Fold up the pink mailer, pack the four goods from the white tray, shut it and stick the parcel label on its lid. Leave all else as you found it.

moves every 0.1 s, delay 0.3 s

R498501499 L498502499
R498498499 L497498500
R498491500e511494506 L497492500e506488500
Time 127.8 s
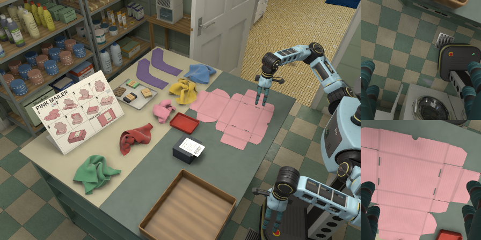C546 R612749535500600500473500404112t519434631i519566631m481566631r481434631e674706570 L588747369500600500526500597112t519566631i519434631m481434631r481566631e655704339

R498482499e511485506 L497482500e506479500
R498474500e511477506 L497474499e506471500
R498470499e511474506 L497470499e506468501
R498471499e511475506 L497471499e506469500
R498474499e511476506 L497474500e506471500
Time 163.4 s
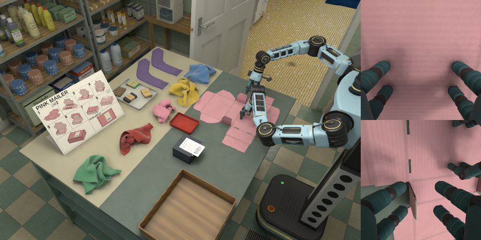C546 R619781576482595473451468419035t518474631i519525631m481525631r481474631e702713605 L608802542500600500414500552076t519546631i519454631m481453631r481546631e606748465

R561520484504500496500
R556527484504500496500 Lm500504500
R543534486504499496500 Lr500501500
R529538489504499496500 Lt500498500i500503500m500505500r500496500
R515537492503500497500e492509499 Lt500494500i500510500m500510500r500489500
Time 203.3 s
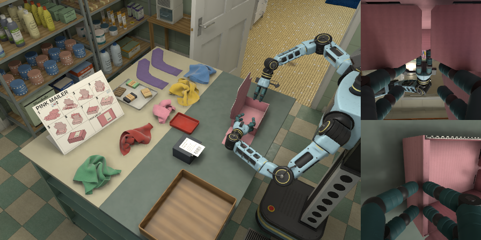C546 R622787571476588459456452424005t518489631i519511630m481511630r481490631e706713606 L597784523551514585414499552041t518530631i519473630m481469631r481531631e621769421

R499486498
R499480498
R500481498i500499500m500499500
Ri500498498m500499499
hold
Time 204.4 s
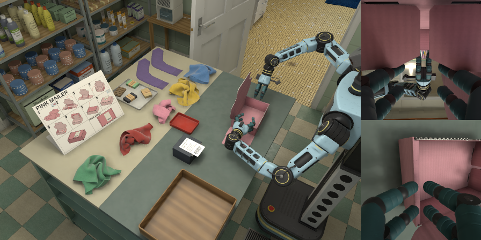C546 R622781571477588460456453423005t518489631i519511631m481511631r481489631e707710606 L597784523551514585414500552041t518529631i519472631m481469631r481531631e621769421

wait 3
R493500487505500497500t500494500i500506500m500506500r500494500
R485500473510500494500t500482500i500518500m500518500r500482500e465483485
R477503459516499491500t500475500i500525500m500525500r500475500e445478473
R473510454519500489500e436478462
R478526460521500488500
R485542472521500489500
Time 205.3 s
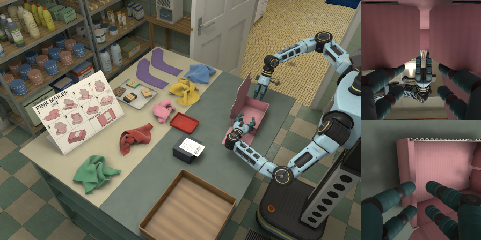C546 R620781566480592465454460420027t518477631i519521631m481521632r481479631e698706602 L597784523551514585414500552042t518530631i519472631m481469631r481531631e621769421

R492548485519500490500
R496546492516500492500
R499535497511500495500m500501500 L503502502
R501524499 L504500503
R501515500 L504493504
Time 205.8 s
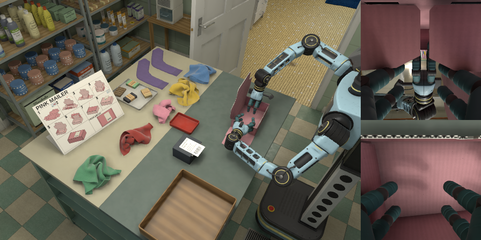C546 R612795553497600493451492413057t518463631i519536631m481536631r481464631e675706585 L597784523551514585414500552041t518530631i519472631m481469631r481531631e621769421

R501510501501500500500 L503485503t500502500
L500479499t500503500i500496500m500498500r500502500
L497478494t500504500i500495500m500496500r500504500
L493479488t500505500i500494500m500495500r500506500
L491480482t500504500m500495500
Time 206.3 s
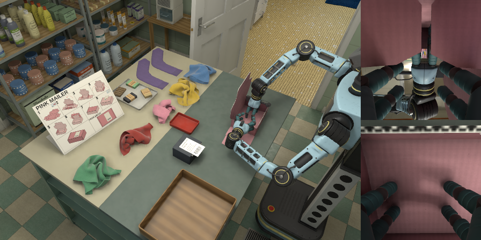C546 R612802553500600500450500413057t518463631i519536631m481536631r481463631e671708581 L598781524551514585414500552046t519531631i519470631m481469631r481531631e620768420

Ri500501501m500502501 L489483477499499499500
Ri500502501 L488487474495497497500
L487490472484488493500
L487493471473479488500
L488493471465473484500
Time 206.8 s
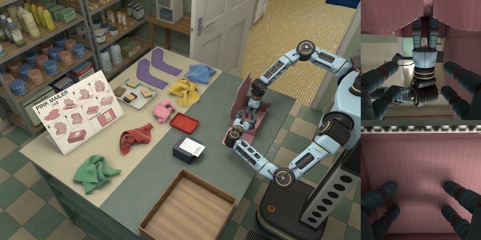C546 R612802553500600500450500413057t518463631i519536631m481536631r481463631e671708582 L594773517550515585414500551057t519537631i519464631m481463631r481536631e619764414

Rr500499501 L489494471462471482500
Rm500503501 L488497472461470481500
Rt501501501 L487501474461469482500
Ri500503501 L486508478461469482500
L485515482461469482500
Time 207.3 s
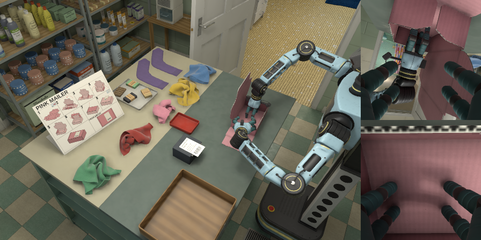C546 R612802552500600500450500413057t518463631i519536631m481536631r481463631e671709582 L589770504528544586406532514057t519537631i519463631m481463631r481537631e618743395

L484521486460469482500
Rr500499500 L485524490461469482500
Rm500504501 L487523493465472484500
Ri500503501 L490519496470477487500
L493515497477483490500
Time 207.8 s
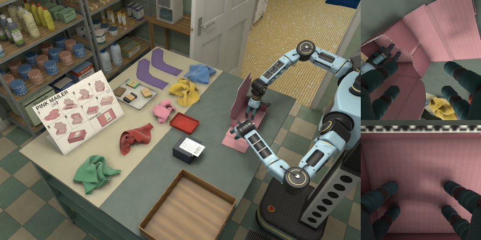C546 R612802553500600501451500413057t519463631i519537631m481536631r481463631e671708581 L583776495512580558425546452058t519537631i519463631m481463631r481537631e612737398

L495511499483488493500
L498507500489493496500
Rm500504500
Rt500500499
hold
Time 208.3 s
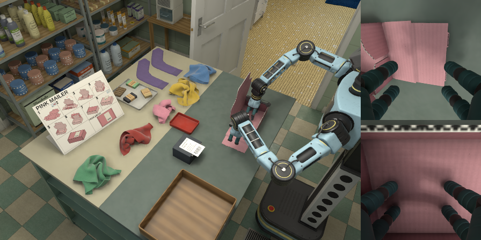C546 R612802553500600500451500413057t519463631i519537631m481537631r481463631e671708582 L579784492514594530451533419058t519537631i519463631m481463631r481537631e606742410

Rt500499500r500499500
hold
Rr500499500 L499509500
L497524501498500500500
L496537501497500501500
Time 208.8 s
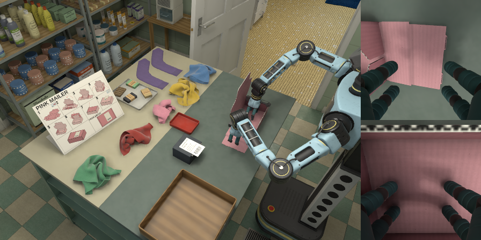C546 R612802553500600500451500413057t519463631i519537631m481537631r481463631e672708582 L579784492515595527453531417058t519537631i519463631m481463631r481537631e606742411

L497542502496500502500
Rt499499500i500504500 L499537502497500502500
L500527502
L502516504
Ri500504501 L504508507
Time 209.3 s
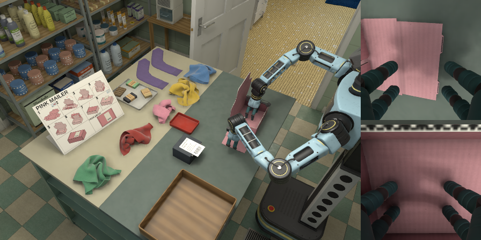C546 R612802553500600500451500413057t519463631i519537631m481537631r481463631e672709582 L578797492514596523452527416058t519537631i519463631m481463631r481537631e607746413

Rt500499501 L506504509
L506504511
Rm500503501r500499501 L506503510503500498500
L503501506507500496500
L501499502513500492500t500497500
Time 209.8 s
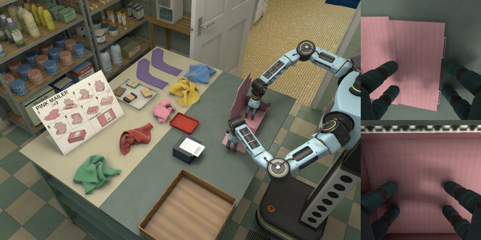C546 R612802553500600500451500413057t518463631i519537631m481538631r481463631e671709582 L579800494513597522452525416059t519539631i519463631m481463631r481537631e607748415

L499496498519500489500t500497500
L498494496523500487500t500497501
Ri500505501 L497492494525500485500r500498501
Rm500502501 L496490494526499485500
L496488494526499485500
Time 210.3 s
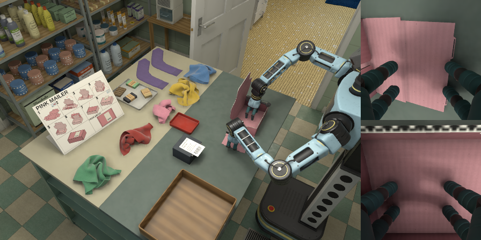C546 R612802553500600500451500413057t518463631i519537631m481537631r481463631e671709582 L579798494522590538455544422058t519537631i519463631m481463631r481538631e609748410

L496487495525499486500
L496487496522500488500
L498487497519500489500t500498499i500502500m500502500
Rr500501500 L499487499517500491500t500495499i500507500m500507500r500493499
Ri500506501m500503500 L500487501514500492500t500494499i500509499m500510499r500490499
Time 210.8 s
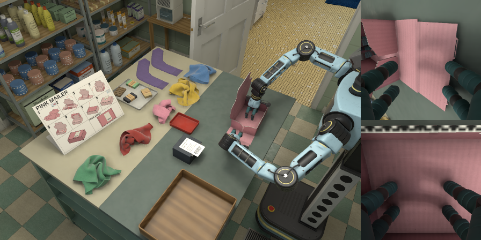C546 R612802553500600500451500413057t518463631i519536631m481537631r481462631e672708582 L577793492537565566468576443059t519538632i519463631m481463631r481538631e613749405

L501486503512500493500t500492499i500509499m500509499r500488498e504509503
L502486505508500495500t500495500i500503500m500503500r500492500
L504487508t500499500i500498500m500498500r500497500
Ri500507500 L506488511t500502501i500495501m500496501r500500501
L508490514499500501500t500503501m500496501r500502501
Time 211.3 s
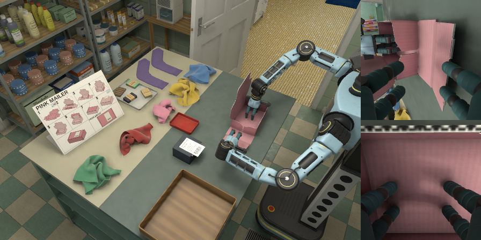C546 R612802553500600500451500413057t518463631i519536631m481537631r481462631e672708582 L577787491543548577477588459043t519532630i519472630m481472630r481532630e615752405

Rt500500499r500501499 L510491518496501502500i500496500m500496500r500502500
L512491521493501504500t500502500i500497500m500497500
L509494517492500504500m500497500r500501500
Ri500507501m500502501 L503499506492500505500i500498500
Rt500499501 L495508492491500505500
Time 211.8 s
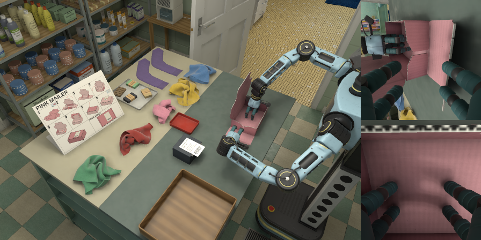C546 R612802553500600500451500413057t518463631i519537631m481537631r481462631e672709582 L579782495543551575475586456051t519533631i519467631m481467631r481533631e614750405

Rr500501501 L489517483489500506500r500502500
L488525481487500508500m500499500r500501500
Rm500501501r500500501 L491529485485500509500t500501500i500499500
Ri500506501 L495529492487500508500t500502500i500498500m500498500r500502500
L499526499490500505500
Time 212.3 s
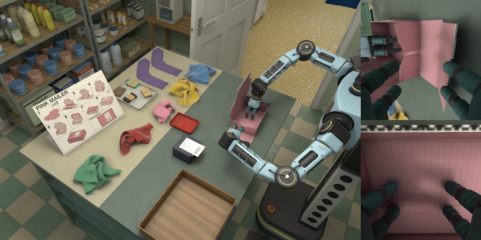C546 R612802553500600500451500413057t518463631i519537631m481538631r481463631e672709582 L578786493538564567468577444054t519535631i519465631m481465631r481535631e612748404

Rt501498501m500501501 L503520505496500502500
L506511510501500499500
L508505513505500497500
Rm500501500 L509500515508500496500
Rm500501500 L508495514509500495500
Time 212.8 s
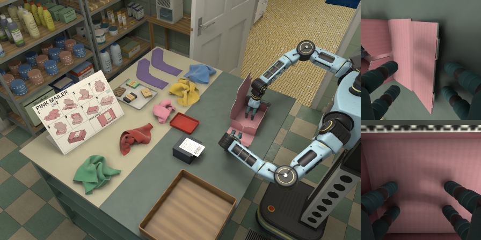C546 R612802553500600500451500413057t519463631i519537631m481537631r481463631e672708582 L577796491534574559464568436058t519537631i519464631m481463631r481537631e612749406

Rt500498500 L506488512510500494500
L505480510510500494500
L505473510509500495500
L507469511509500495500
L507467513508500495500
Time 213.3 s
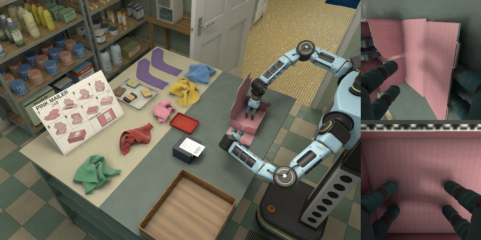C546 R612802553500600500451500413057t519463631i519537631m481537631r481463631e671708582 L580793497539563567469578445058t519537631i519463631m481463631r481537631e613751407

L510467517508500495500t500499500
Rr500501500 L512468522507500496500
L515470527505500497500r500498500
L518473531
L520477534t500498500
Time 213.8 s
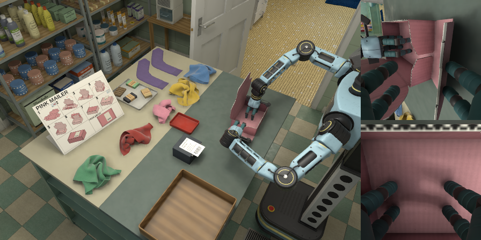C546 R612802553500600500451500413058t519463631i519537631m481537631r481463631e671708582 L584780503542553574474585454058t519538631i519463631m481463631r481538631e613750407

Rm500500501 L521483536
Ri500507500 L514486525500500500500
Rt499498500 L502485505498500501500
L489486483496500503500t500499501r500499501
L480489467493500504500
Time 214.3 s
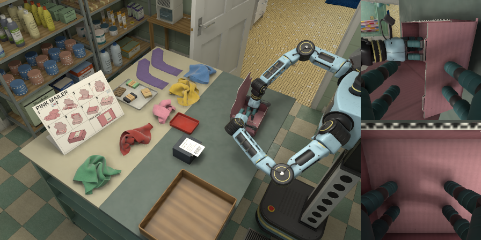C546 R612802553500600500451500413058t519463631i519537631m481537631r481463631e672708582 L591770516543551575475586456057t519537631i519463631m481463631r481537631e610751412

Ri500503500 L476496458490500506500e501484483
Ri500502500 L473504454488500507500r500500499e501483483
Ri500501500m500501500r500502500 L474515455487500507500t500489499i500511500m500511500r500489499e503487485
Rt500499500 L475525459489500506500t500497499i500505500m500505500r500495499e504490487
Ri500500501 L478532462492500504500t500494499i500511499m500511499r500489499
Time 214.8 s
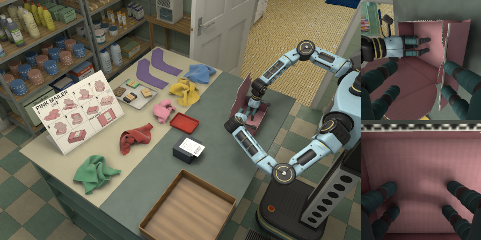C546 R612802553499600500451500413062t518462631i519541631m481537631r481463631e672708582 L584767503539560569470580447057t519536632i519463631m481463631r481536631e610745406

Ri500499501 L479536464493501504500t500495500i500505500m500505500r500495500
Ri500498501 L484530471495501503500t500495500i500504500m500504500
Rt500500501 L490519482i500504500m500504500r500496500
Ri500497501 Li500500501m500500501r500500501
Ri500496501 Li500500501m500500501
